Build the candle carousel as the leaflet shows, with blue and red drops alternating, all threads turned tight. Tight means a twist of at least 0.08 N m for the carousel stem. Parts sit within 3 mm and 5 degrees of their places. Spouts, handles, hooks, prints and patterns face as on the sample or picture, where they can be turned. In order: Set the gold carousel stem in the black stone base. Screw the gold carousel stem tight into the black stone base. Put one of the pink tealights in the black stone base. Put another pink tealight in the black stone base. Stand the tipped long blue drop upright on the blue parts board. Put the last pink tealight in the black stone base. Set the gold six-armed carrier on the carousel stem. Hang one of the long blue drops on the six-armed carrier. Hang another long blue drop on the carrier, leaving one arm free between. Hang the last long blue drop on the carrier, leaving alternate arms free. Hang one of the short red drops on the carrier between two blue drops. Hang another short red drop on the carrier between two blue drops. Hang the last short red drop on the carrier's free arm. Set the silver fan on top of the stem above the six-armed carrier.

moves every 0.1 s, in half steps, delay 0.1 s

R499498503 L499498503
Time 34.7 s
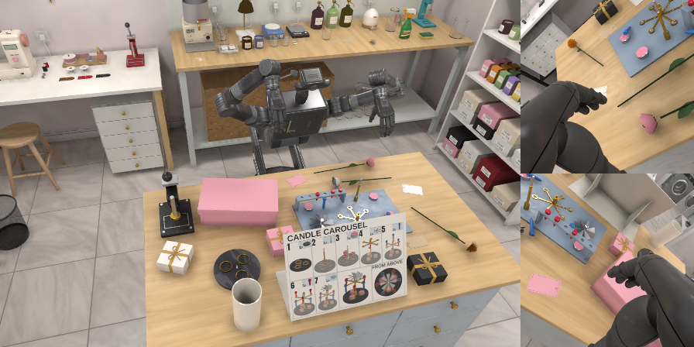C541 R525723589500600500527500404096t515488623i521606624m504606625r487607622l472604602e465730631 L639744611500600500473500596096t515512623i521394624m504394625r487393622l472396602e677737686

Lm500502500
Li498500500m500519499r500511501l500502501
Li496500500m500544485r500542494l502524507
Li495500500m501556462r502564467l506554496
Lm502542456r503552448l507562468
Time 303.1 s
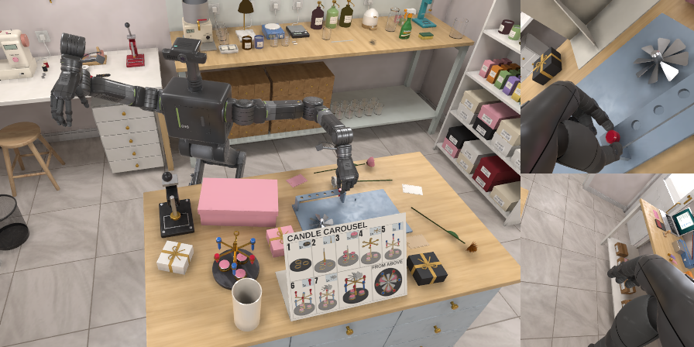C541 R348678528500600500479500402096t515488623i521606624m504606625r487607622l472604602e321686596 L590771536500600500478500597006t515469625i515438626m506457574r490460566l479460559e566735634

Lt500496499i500504499
Lt501491497i502509497m500500498r500500498l500500499
L498498501t501486495i502514495m500500497r500500497l500500497
Lt501485495i502514495
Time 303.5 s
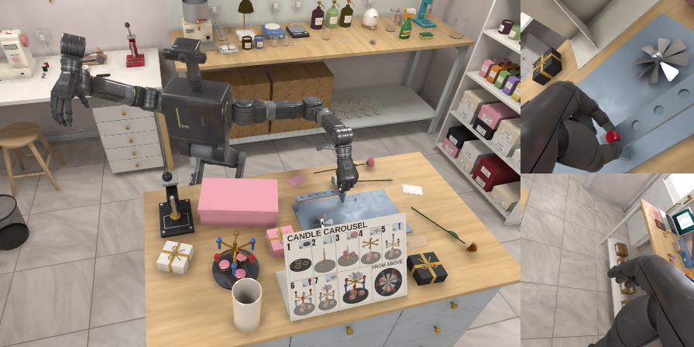C541 R348678528500600500479500402096t515488623i521606624m504606625r487607622l472604602e321686596 L590771536500600500478500597004t515468625i516440626m506456573r490460565l479460559e566735634

L497494499t501484495i502515495m500500497r500500497
L497480499m500500497r500500497l501499498
L497460499l501499498
L495448498t501487496i502513496m500500497r500500497l501499498
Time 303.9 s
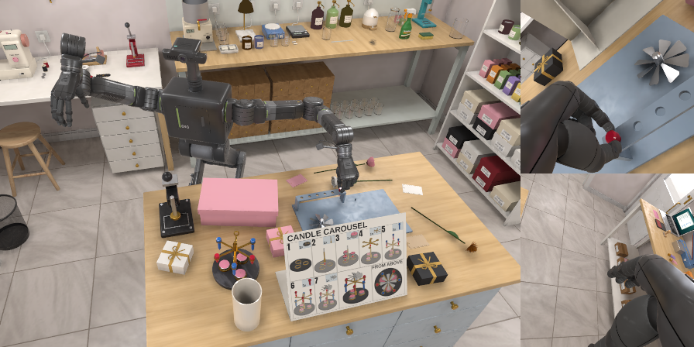C541 R348678527500600500479500402096t515488623i521606624m504606625r487607622l472604602e321686596 L590768536500600500478500597003t515467624i516440626m506456569r490460561l479460555e566735634

L486446491500504500500t501491497i501508497m500500497l500500498
L461454473500516500500t501493498i501507498r500499497l500500498
L434464456500528500500m500500497e508498460
L417470444500534500500e508500451
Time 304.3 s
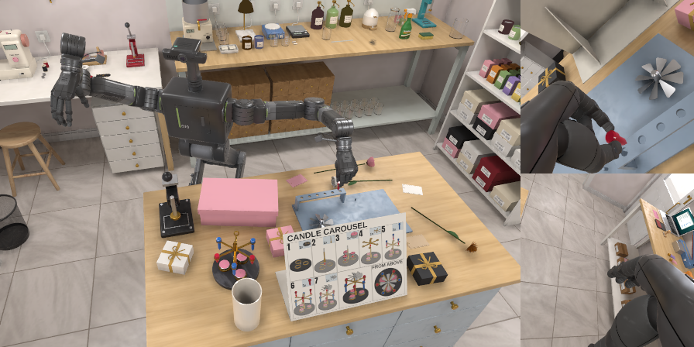C541 R348678528500600500479500402096t515488623i521606624m504606625r487607622l472604602e321686596 L585759533500600500485500599004t515467624i516440626m506456566r490460558l479459553e567733630

L410474441500538500500r499498500e508496442
L409480442500538500500e506492438
L408480440500538500500e503490437
L409482442500538500500
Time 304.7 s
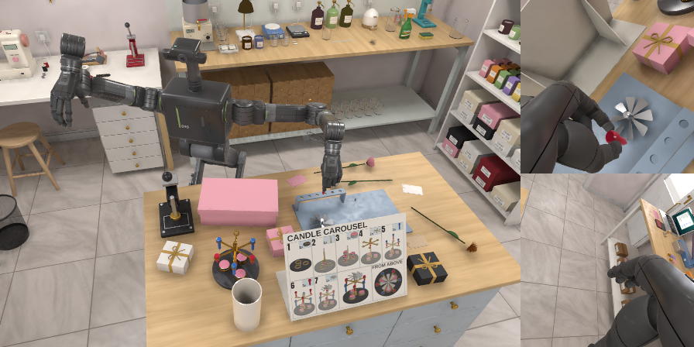C541 R348678527500600500479500402096t515488623i521606624m504606625r487607622l472604602e321686596 L567754521500600500512500599004t515467624i516440626m506456565r490458558l479459553e568732619

L411484443500538500500
L411484443500538500500
L409484442500538500500
L410484441498538501500
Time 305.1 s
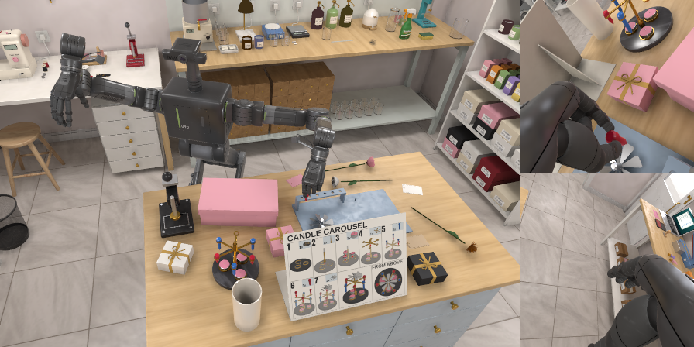C541 R348678527500600500479500402096t515488623i521606624m504606625r487607622l472604602e321686596 L548751509501600500539499592004t515467624i516440626m506456565r490458558l479459553e568729604

L410486441498538501500
L411486443500538500500
L409486442500538500500
L410486444500538500500m500500501e464482413
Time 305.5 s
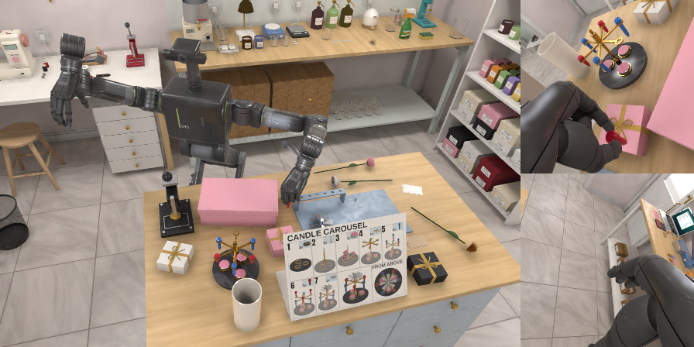C541 R348678527500600500479500402096t515488623i521606624m504606625r487607622l472604602e321686596 L530748496500600500563500578004t515467624i516440626m506456565r490458558l479459553e564727586

L410486444498538501500t501491498i502509497m500499500e455480413
L410486445498538501500t501490497i502511496m500499499r500500499l500499499e447482415
L410490444500538500500t501488497i502512496r500499498e436486412
L410490444500538500500t501486496i501513496e427482412
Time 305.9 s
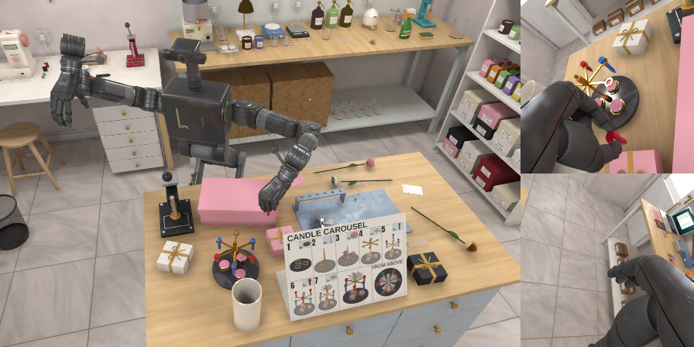C541 R348678527500600500479500402096t515488623i521606624m504606625r487607622l472604602e321686596 L511746484500600500582500557004t515467625i516440625m506455564r490458558l478459552e554723567

L410492445500536500500t502485495i502514495m500500499l500500499e417484415
L413492446498536501500t502484495i502515495
L419496450498534501500t502485495
L439506464497526499500
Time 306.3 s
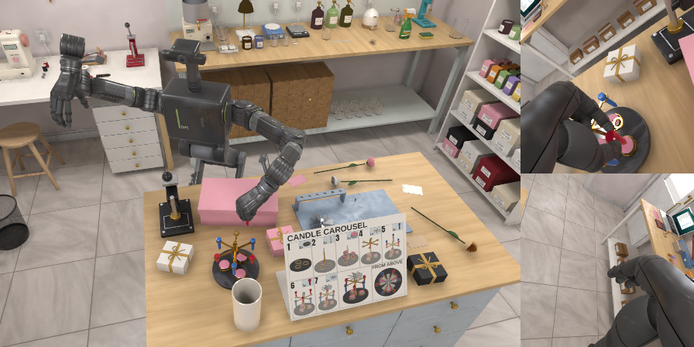C541 R348678527500600500479500402096t515488623i521606624m504606625r487607622l472604602e322686596 L492745472499600500594500533003t515466624i516440626m506455563r490457556l478459551e536720550

L458510477499518498500
L481508490
Lt501490497i502511496m500500499
L502498504498500501500t500493498i501508497
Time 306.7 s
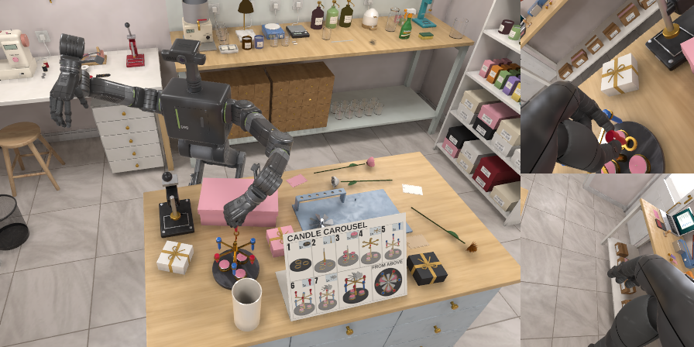C541 R348678527500600500479500402096t515488623i521606624m504606625r487607622l472604602e321686596 L485747467500600501597500523003t515466624i516440626m506455563r490457556l478459551e523719541

L502496504t501493498i501508498m500500501r500500501l501500501
Li501507498r500501501
hold
L500496504498500505500
